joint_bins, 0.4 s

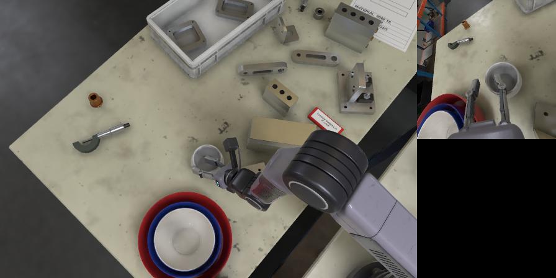R joints -9 59 116 0 -44 -164, 520 79 991, 74 12 -66, -4 -98 -21, 30. Camera 330 234 1860, 25 -23 -94, -70 -72 -1

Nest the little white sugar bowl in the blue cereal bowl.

126 146 109 129 130 126 83
